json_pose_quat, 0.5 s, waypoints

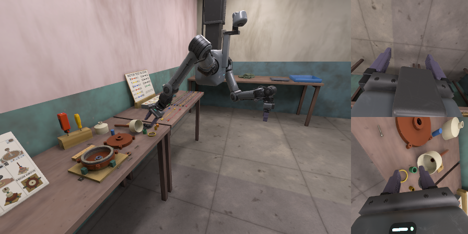R -221 -612 927, -56 -21 -80, -83 11 55, 50. L 462 -44 873, 0 0 -100, 7 -100 0, 94. Base. Camera 461 -1398 1374, -48 79 -38, 86 50 -3
{"right": {"position": [-0.221, -0.612, 0.927], "rotation": [0.289, 0.657, -0.685, -0.122], "gripper": 0.050}, "left": {"position": [0.462, -0.044, 0.873], "rotation": [0.000, 0.999, 0.034, 0.002], "gripper": 0.094}, "base": [0.000, 0.000, 0.000]}

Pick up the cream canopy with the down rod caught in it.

{"right": {"position": [-0.255, -0.605, 0.907], "rotation": [0.420, 0.418, -0.796, -0.121]}}
